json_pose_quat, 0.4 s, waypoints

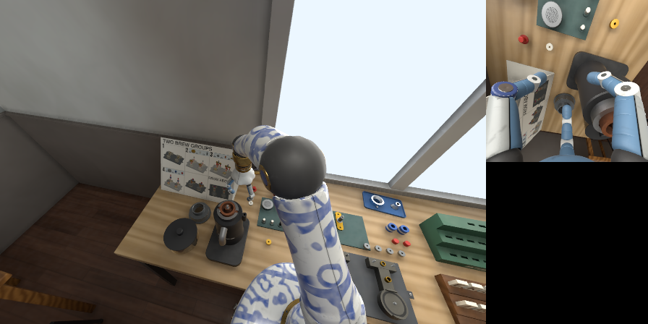R 454 273 214, 1 0 -100, -97 25 -1, 72, tips 0 -44 147, 38 22 147, -38 22 147. Base. Camera 19 170 845, 68 16 -71, 23 -97 0
{"arm": {"position": [0.454, 0.273, 0.214], "rotation": [0.004, -0.613, 0.790, -0.002], "gripper": 0.072, "thumb": [0.000, -0.044, 0.147], "index": [0.038, 0.022, 0.147], "middle": [-0.038, 0.022, 0.147]}, "base": [0.000, 0.000, 0.000]}

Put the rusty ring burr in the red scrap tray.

{"arm": {"position": [0.349, 0.309, 0.280], "rotation": [-0.001, -0.675, 0.738, -0.002]}}
